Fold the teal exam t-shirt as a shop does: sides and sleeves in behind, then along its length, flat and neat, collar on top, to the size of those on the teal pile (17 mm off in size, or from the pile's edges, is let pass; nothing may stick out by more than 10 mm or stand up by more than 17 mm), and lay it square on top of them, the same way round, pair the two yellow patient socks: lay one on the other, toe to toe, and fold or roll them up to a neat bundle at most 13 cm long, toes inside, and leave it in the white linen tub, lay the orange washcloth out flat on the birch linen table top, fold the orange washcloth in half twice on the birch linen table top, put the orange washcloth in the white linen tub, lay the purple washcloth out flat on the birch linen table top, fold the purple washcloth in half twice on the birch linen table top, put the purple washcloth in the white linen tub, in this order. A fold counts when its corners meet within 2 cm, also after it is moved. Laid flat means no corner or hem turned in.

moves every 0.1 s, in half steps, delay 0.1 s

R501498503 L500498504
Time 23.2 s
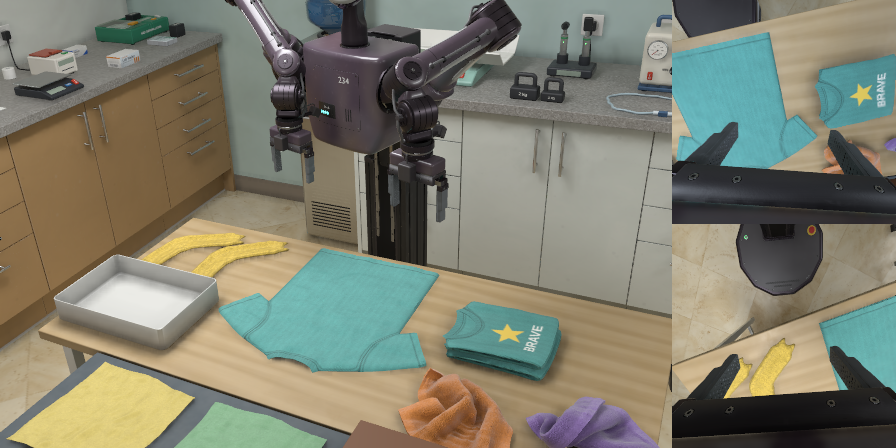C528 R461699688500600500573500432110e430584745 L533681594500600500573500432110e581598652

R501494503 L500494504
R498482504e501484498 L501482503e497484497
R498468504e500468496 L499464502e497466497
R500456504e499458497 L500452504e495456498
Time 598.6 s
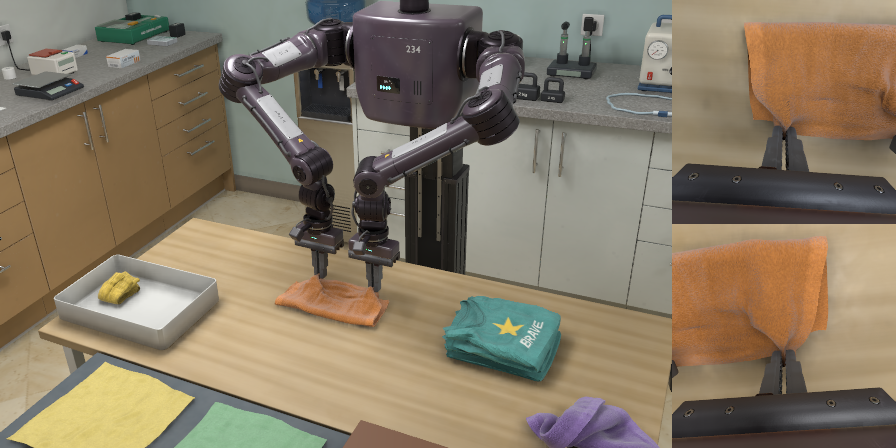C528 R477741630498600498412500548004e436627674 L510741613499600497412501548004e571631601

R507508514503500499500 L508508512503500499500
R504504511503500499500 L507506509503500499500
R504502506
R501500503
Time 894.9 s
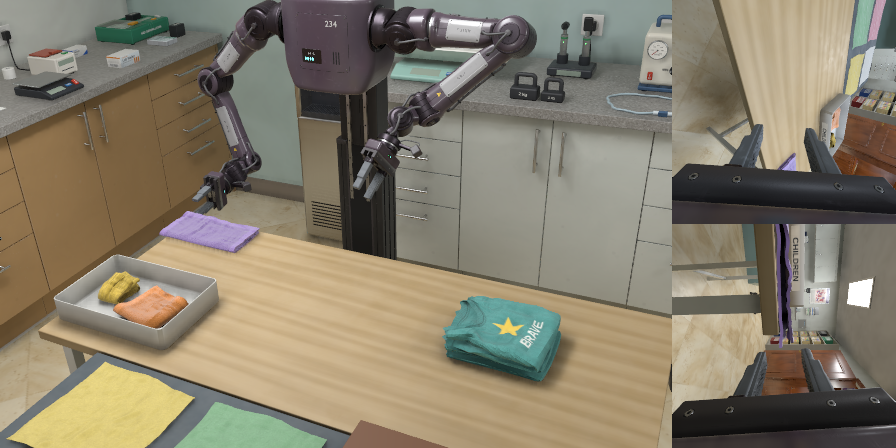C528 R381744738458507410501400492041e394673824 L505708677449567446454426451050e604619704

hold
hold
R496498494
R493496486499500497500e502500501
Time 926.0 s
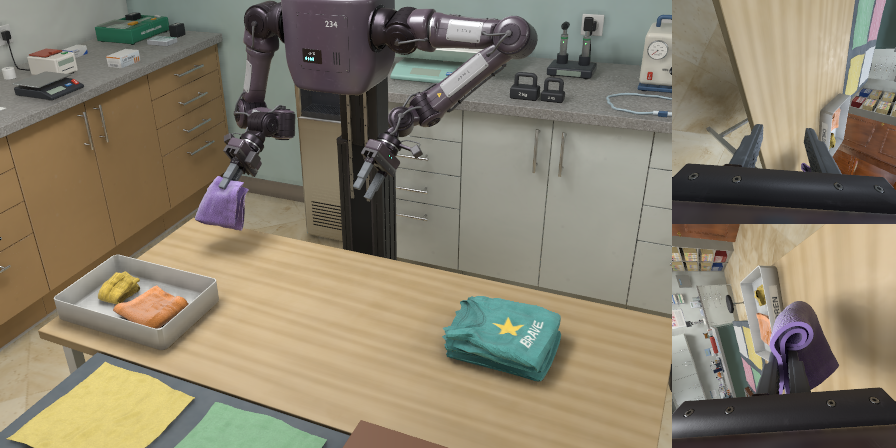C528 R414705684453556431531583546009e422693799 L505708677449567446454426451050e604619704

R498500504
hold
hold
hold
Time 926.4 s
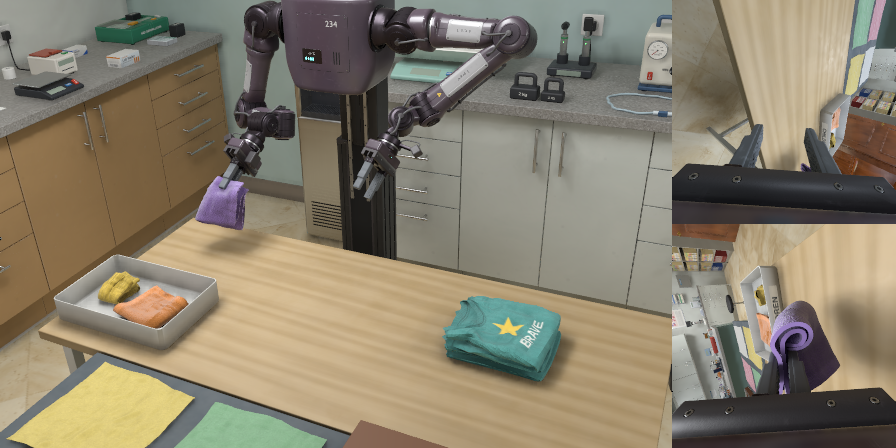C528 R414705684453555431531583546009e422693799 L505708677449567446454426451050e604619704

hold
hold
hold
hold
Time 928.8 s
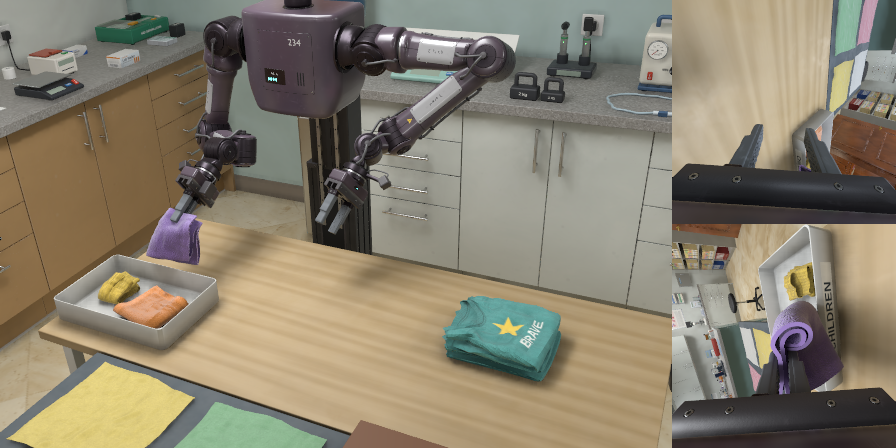C528 R391705640453555431531583546009e399693754 L482708632449567446454426452050e581619659

hold
hold
hold
hold
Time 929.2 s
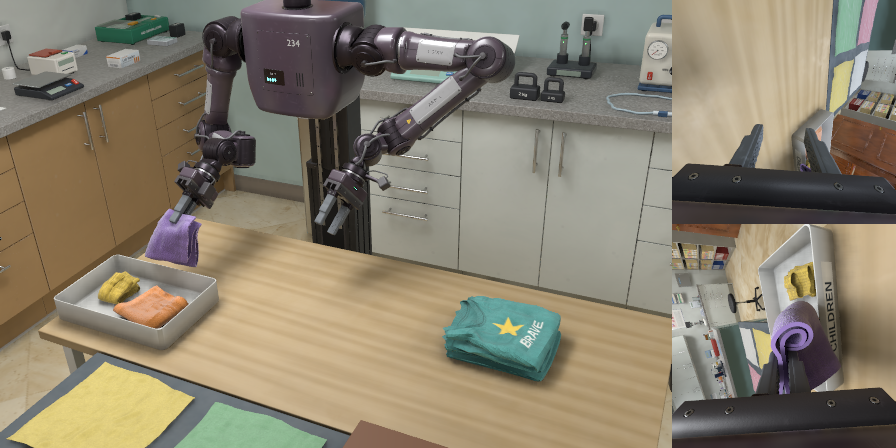C528 R390705639453555431531583546009e399693754 L482708632449567446454426452050e580619659

hold
hold
hold
hold
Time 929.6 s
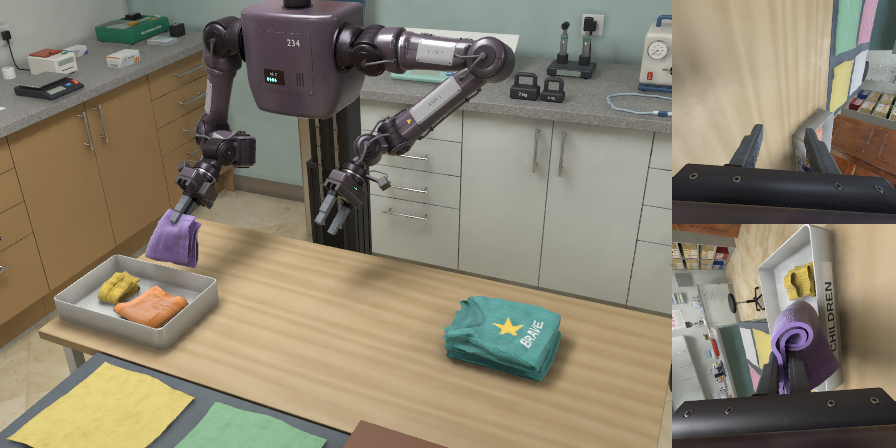C528 R390705639453556432531583546009e399693754 L482708632449567446454426452050e580619659

hold
hold
hold
hold
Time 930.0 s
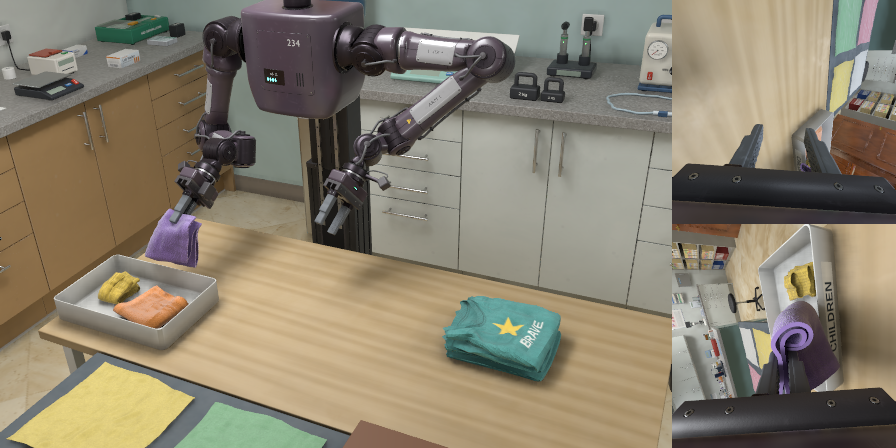C528 R391705639453555431531583546009e399693754 L482708632449567446454426452050e580619659

R497488497501500498500
R496478489503500497500
R494474484503500497500
R492474483504500495500
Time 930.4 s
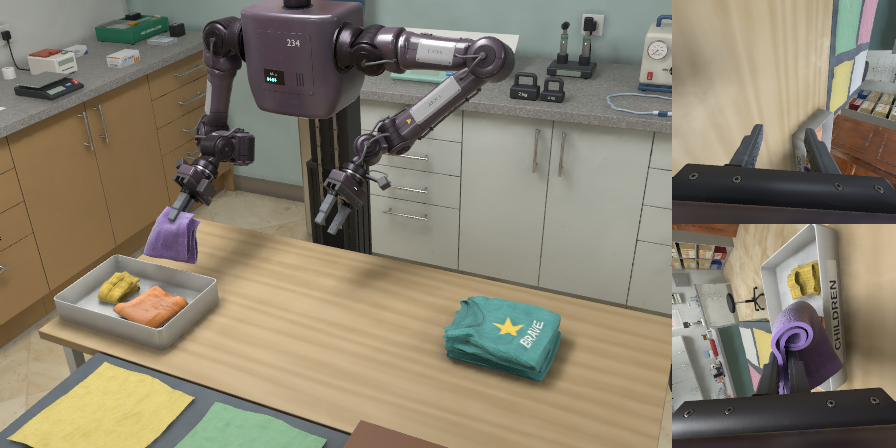C528 R390702637454557432532582547009e399693751 L482708632449567446454426452050e580619659

R489478480504500495500
R489484476506500496500
R488490473506502496500
R485496469506502496500
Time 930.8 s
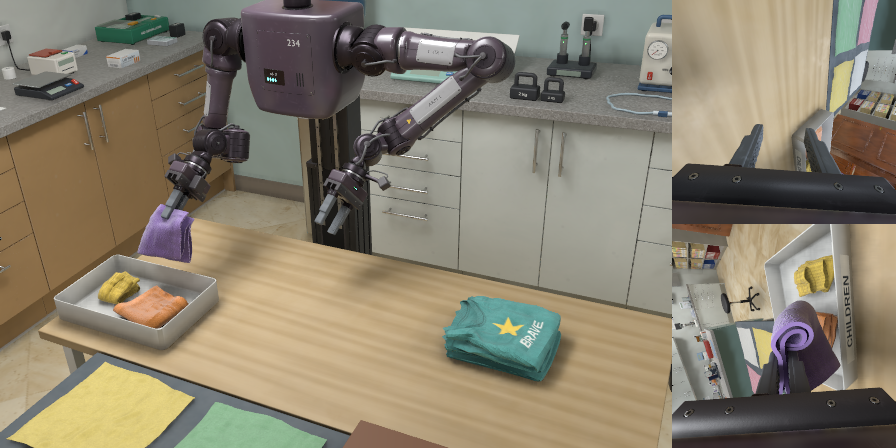C528 R388698632455561434534579550009e399693743 L482708632449567446454426452050e580619659

R483498464506500496500
R482498462504500495500
R483498460504500495500
R479498458506500496500
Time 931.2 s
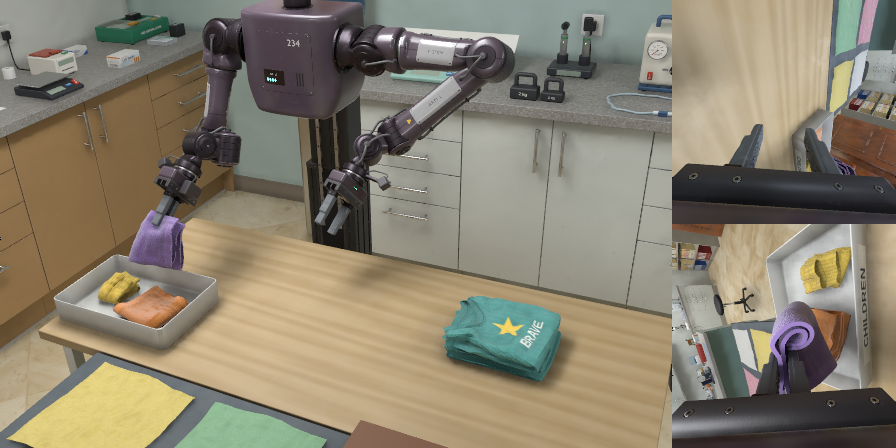C528 R384698623456565437537576553009e401692735 L482708632449567446454426452050e580619659

R480498456507500494500
R480498456507502494500
R480498456506502496500
R478498455504500495500
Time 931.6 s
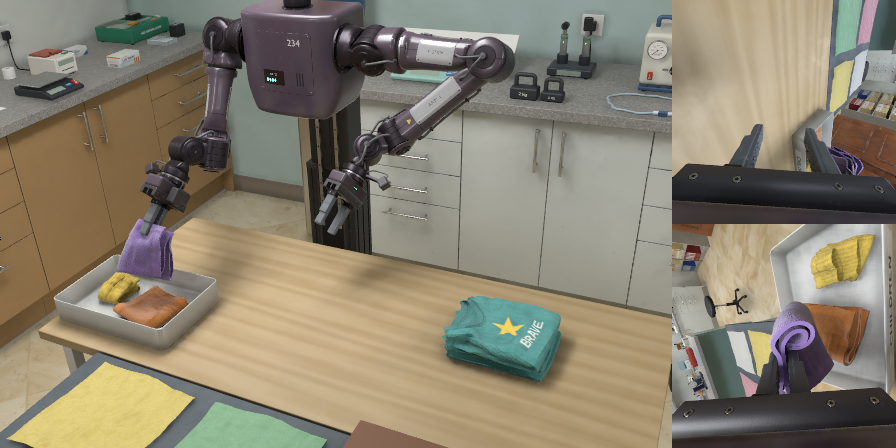C528 R380698612458569441540572556009e403690725 L482708632449567446454426452050e580619659

R481500459504500495500
R482502462503502497500
R481504463503502497500
R482508466504500495500
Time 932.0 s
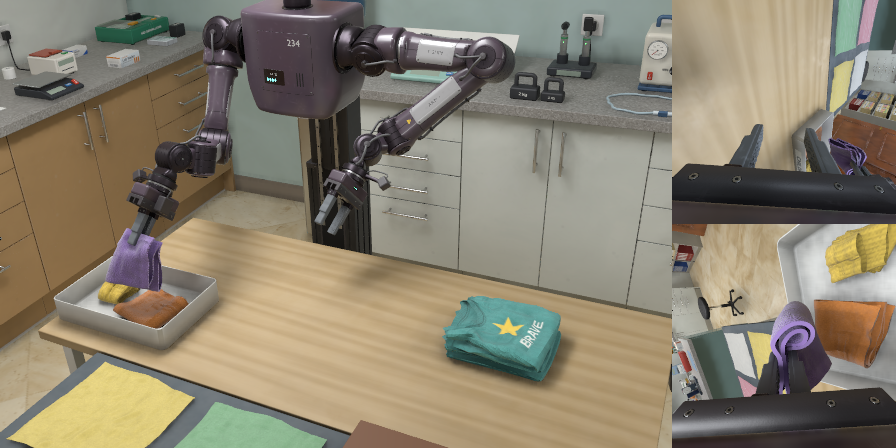C528 R375699603459572444542569558009e406686716 L482708632449567446454426452050e580619659

R486510468504500495500
R485510469503502497500
R486510472503502497500
R489510476503500497500
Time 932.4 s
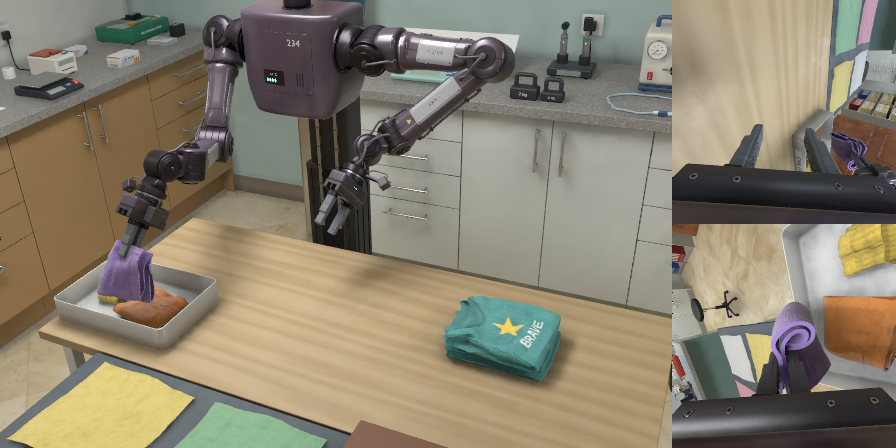C528 R372701595461575447545566560009e408682708 L482708632449567446454426452050e580619659

R489508480503500497500
R490506483
R493502491
hold
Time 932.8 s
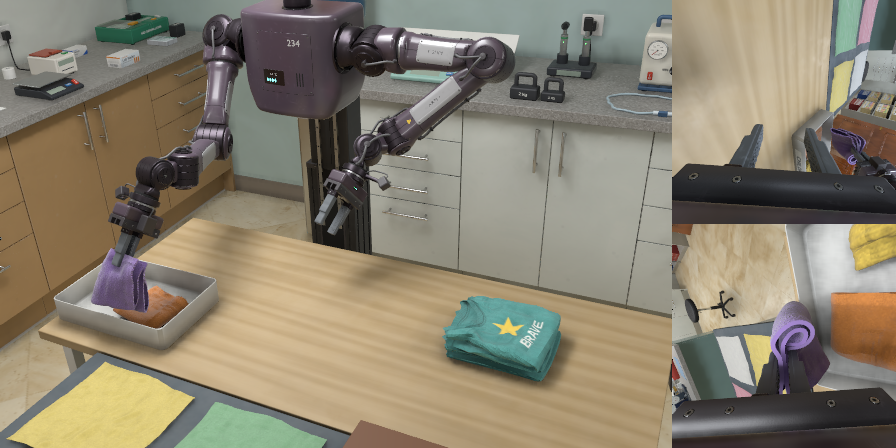C528 R370704590462576448546564561009e408678703 L482708632449567446454426452050e580619659

hold
hold
hold
hold
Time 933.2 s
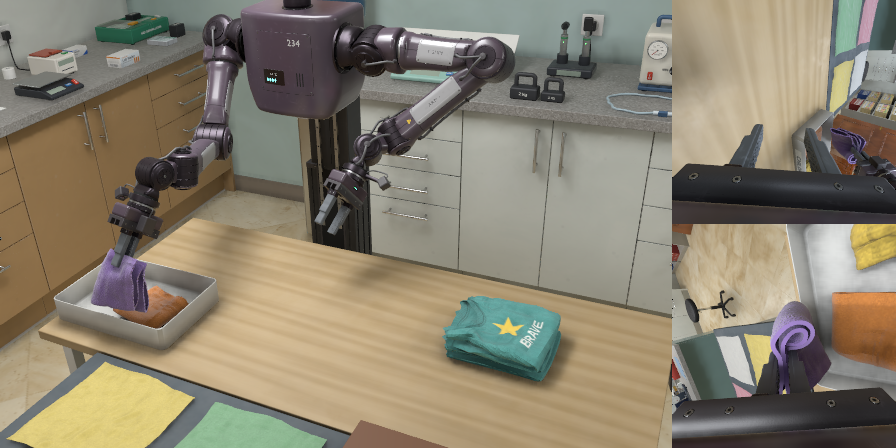C528 R369703589462576448545565561009e408677703 L482708632449567446454426452050e580619659

hold
hold
hold
hold
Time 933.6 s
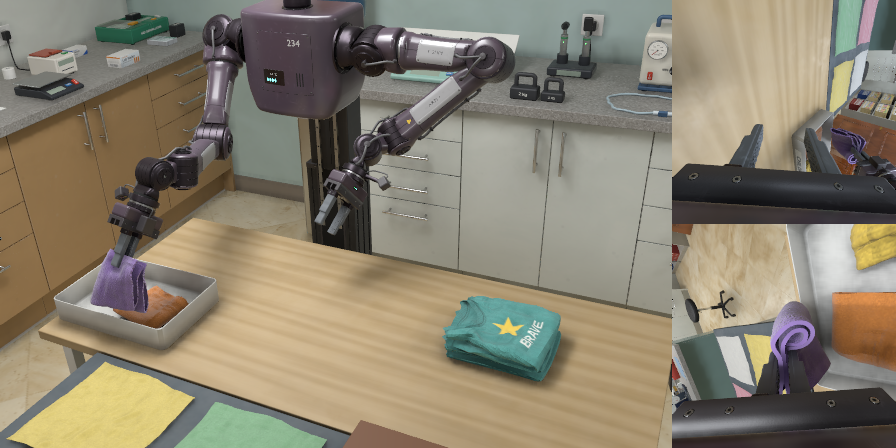C528 R369703589462576448545565561009e408677703 L482708632449567446454426452050e580619659

hold
R498498504
hold
hold
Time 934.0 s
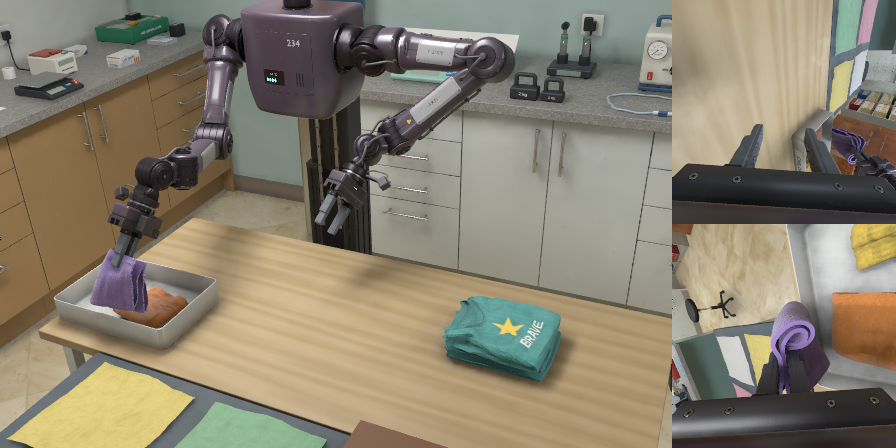C528 R369703589462576448545565561009e408677703 L482708632449567446454426452050e580619659

hold
hold
R501500507503504497500
R505504509507510494500
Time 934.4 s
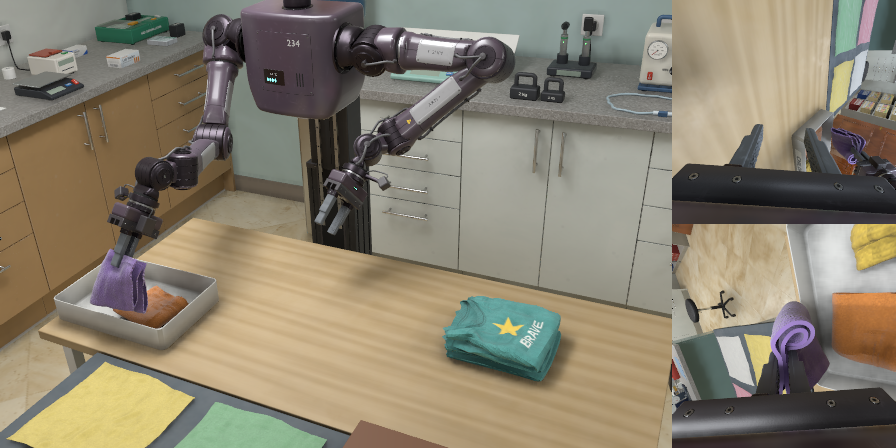C528 R369704590462577448546564561009e408677703 L482708632449567446454426452050e580619659

R507508509509512493500
R507510509510512491500e506478476
R506512511509512493500
R506512511507510494500
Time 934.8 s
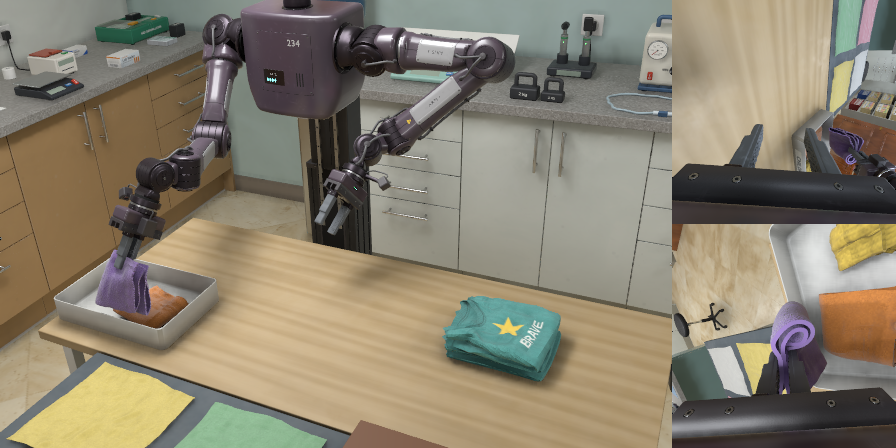C528 R371706591462582457554558561009e408674700 L482708632449567446454426452050e580619659

R504516511
R503520508501502498500
R503520508501502498500
R503518508500502500500
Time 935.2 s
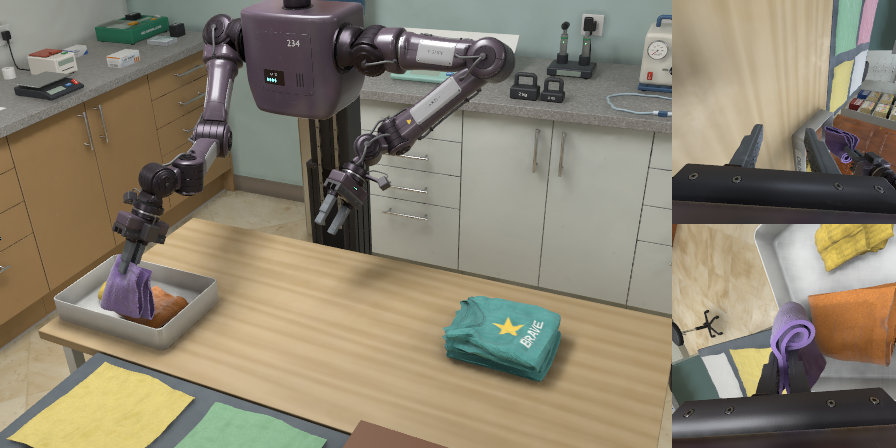C528 R372710592462583460558555560009e409674699 L482708632449567446454426452050e580619659

R504512511497500503500
R506508516494498504500
R508506521494496504500
R509504524493496506500
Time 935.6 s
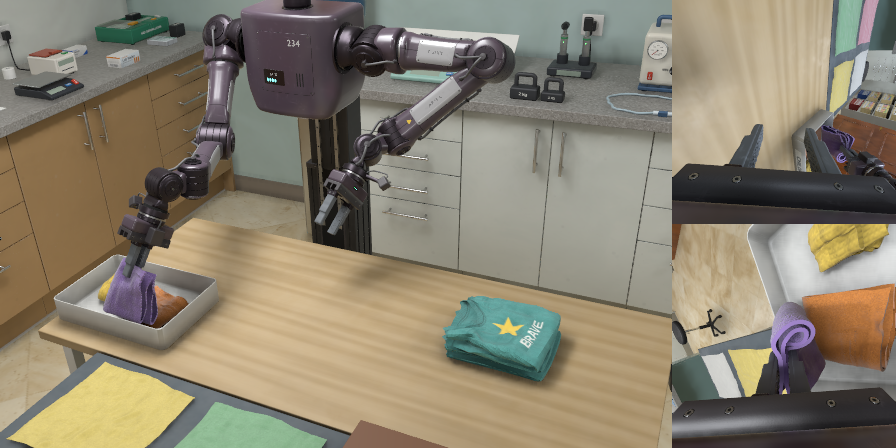C528 R373713594460582458556558559009e410677702 L482708632449567446454426452050e580619659

R510502522493496506500
R510504522493496506500
R508504521496496505500
R511506520497496503500
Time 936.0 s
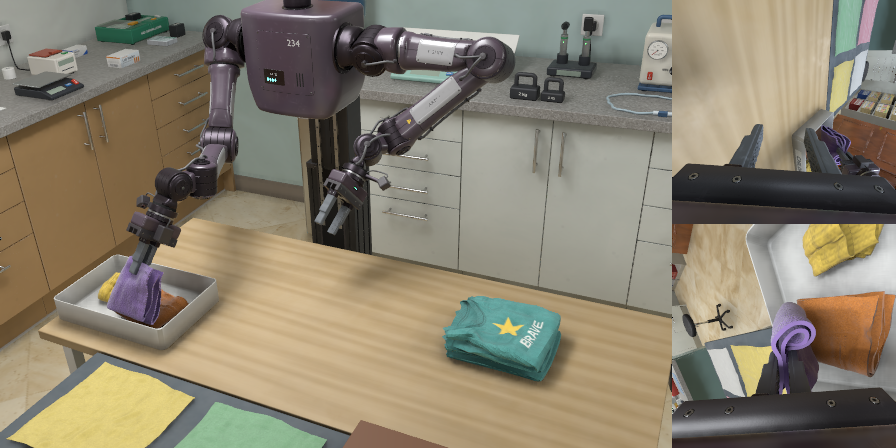C528 R375714599458577452551564558009e411682709 L482708632449567446454426452050e580619659

R510506517497498503500
R507508518497498503500
R505508518497498503500
R506510516497496503500
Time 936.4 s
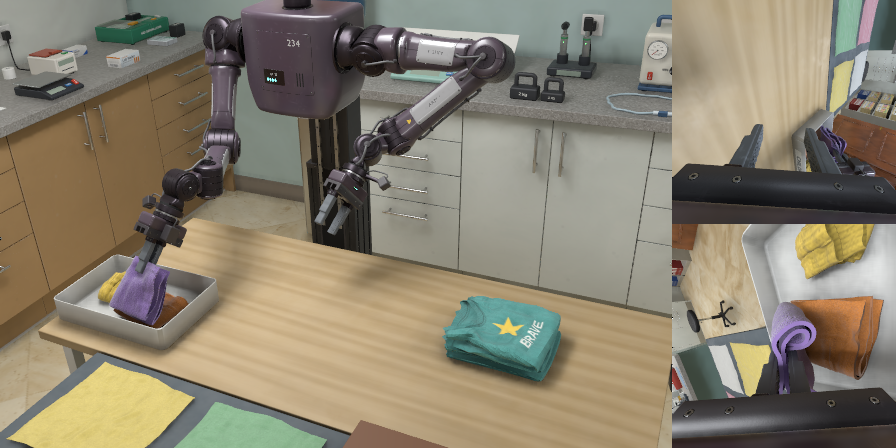C528 R378716602457575450548566557009e412686714 L482708632449567446454426452050e580619659

R505506513495496502500
R505508513497498503500
R503506512497498503500
R502504510
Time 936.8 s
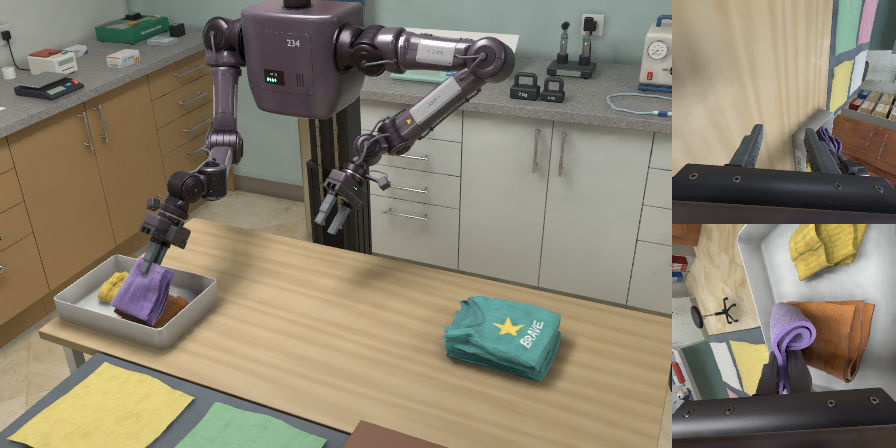C528 R379718605457573447546569557009e413688719 L482708632449567446454426452050e580619659

R501502507e510502502
hold
hold
R499498502
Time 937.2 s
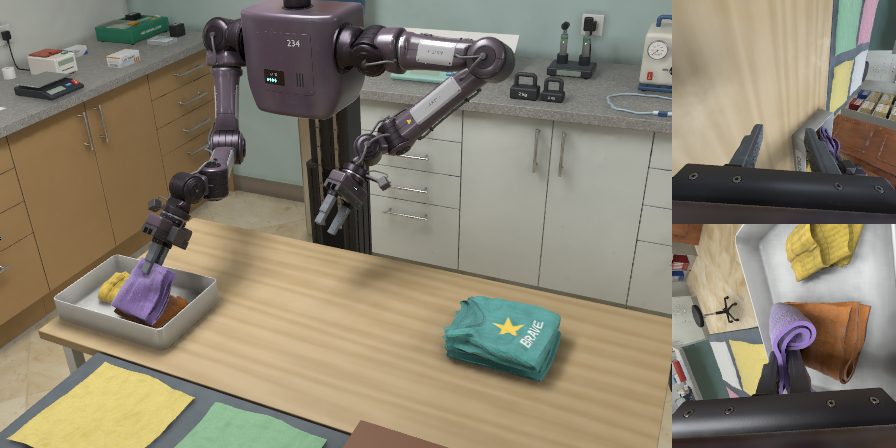C528 R379719606457572446545569557009e414689720 L482708632449567446454426452050e580619659

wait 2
R501502507499498502500
R502506510
R504508511497498501500
R506510511
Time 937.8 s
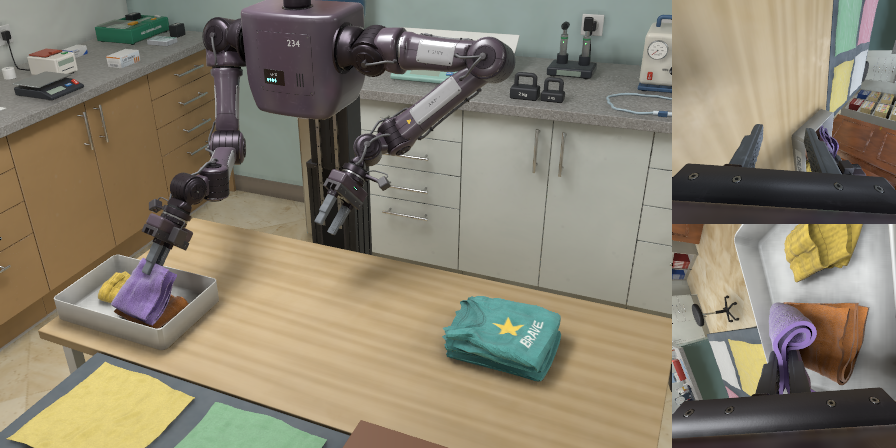C528 R380720606457572446544569557009e414690721 L482708632449567446454426452050e580619659

R505514513499498502500
R504512511499496502500
R505514513
R505514513497498501500
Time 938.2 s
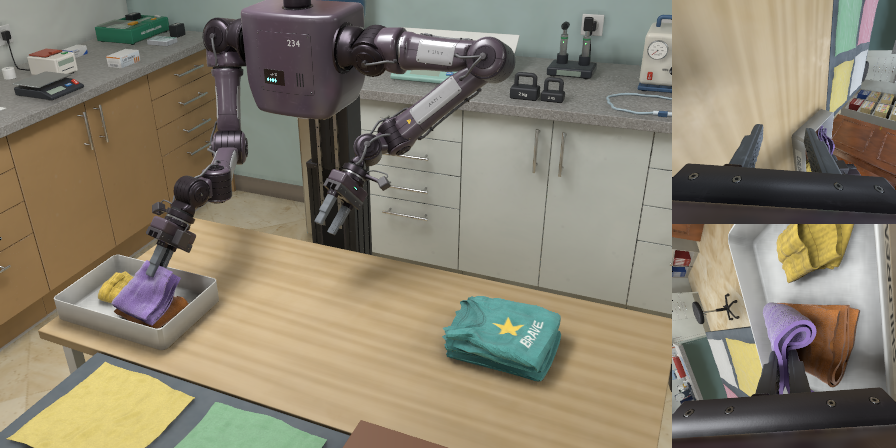C528 R381723608457571444543570557009e415691725 L482708632449567446454426452050e580619659

R504516511
R504516511497498501500
R504516511
R504516511499498502500
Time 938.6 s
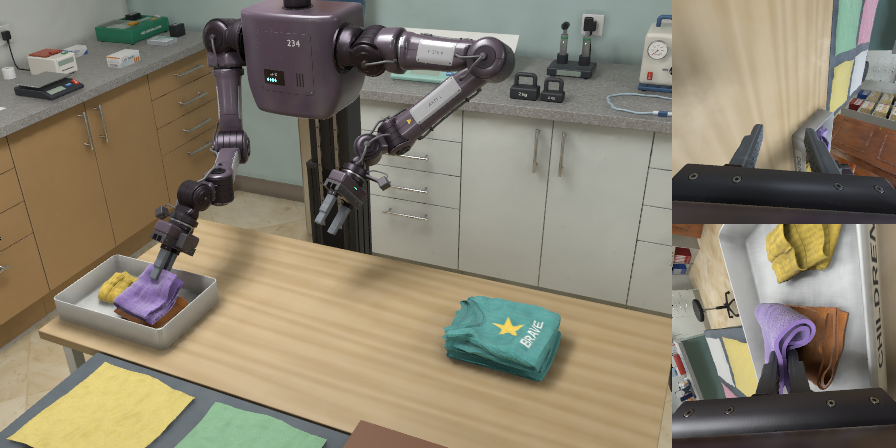C528 R382726610458570443542571557009e416692728 L482708632449567446454426452050e580619659

R502516510
R500516509497498501500
R500514509
R503512508
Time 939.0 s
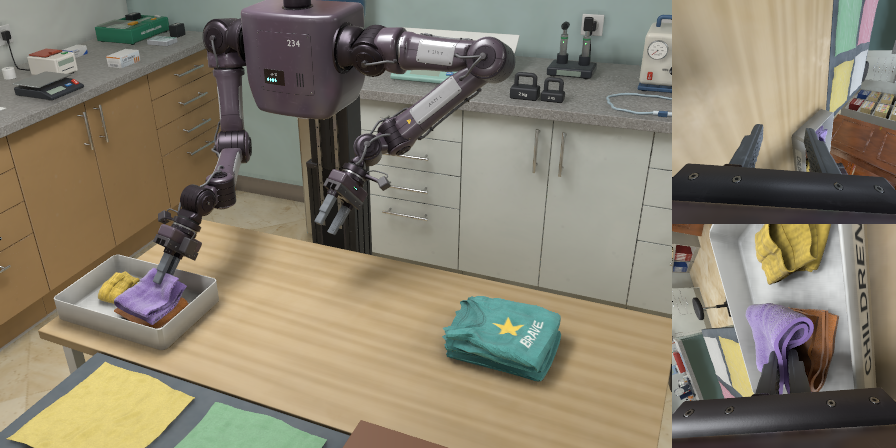C528 R383730612458570442541572557009e417693731 L482708632449567446454426452050e580619659

R502510505
R500508504
R498504504500498500500
hold
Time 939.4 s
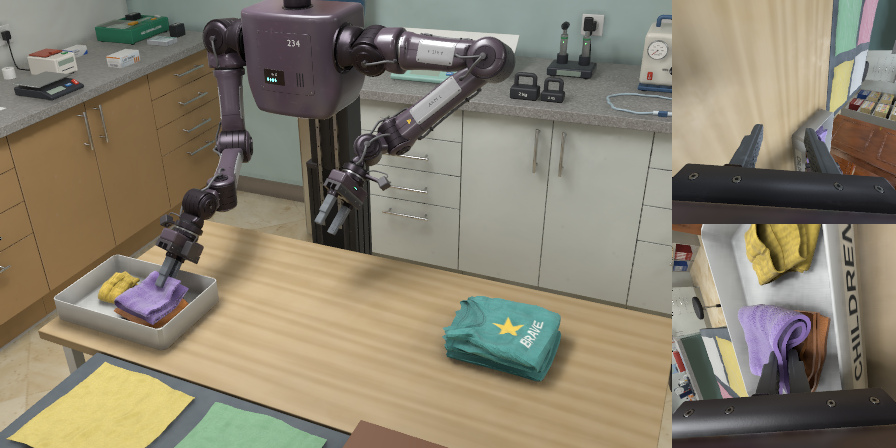C528 R383733613458569442540572556009e417693732 L482708632449567446454426452050e580619659

hold
hold
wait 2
R496492498500500500530
R493488495501500498500
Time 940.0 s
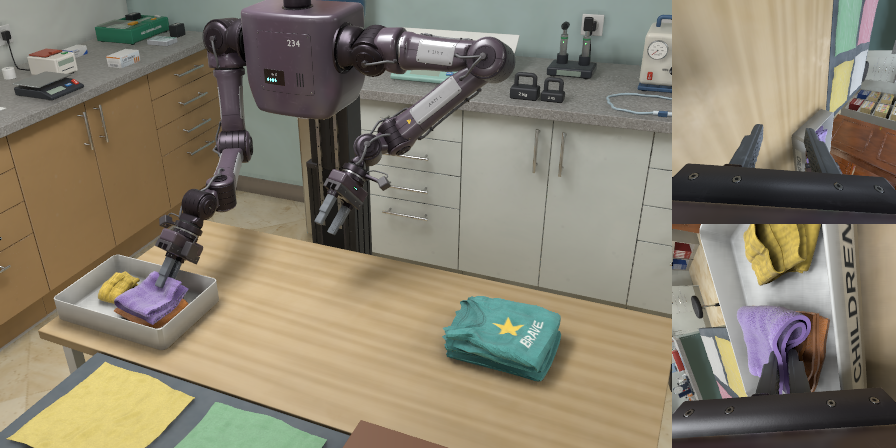C528 R383733613459570441540572557009e417693732 L482708632449567446454426452050e580619659

R494486493503500497500
R494486493503500497500
R497490497
hold
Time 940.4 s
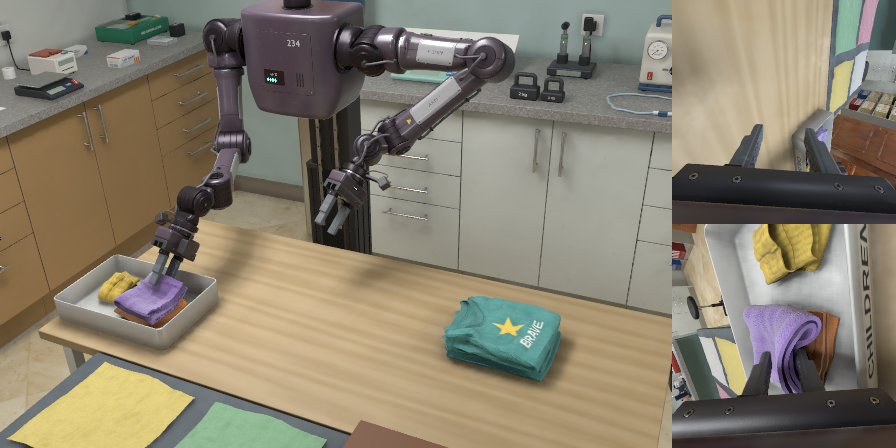C528 R382730611460572443542570558037e416692729 L482708632449567446454426452050e580619659

R499498502
hold
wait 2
R499498502506500496530
R497498501513502490500
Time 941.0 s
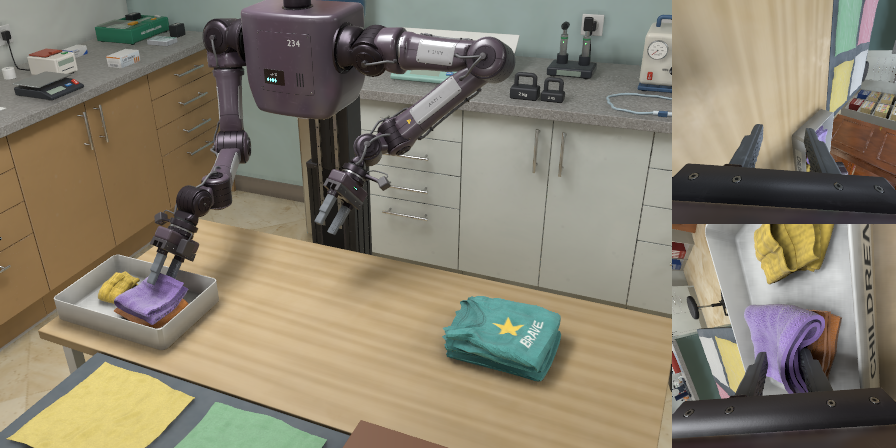C528 R382730611460572443542569559040e416692729 L482708632449567446454426452050e580619659

R496496500516502488500
R497496501518500488500
R497496501518500488500
R499496502516500489500e482486472
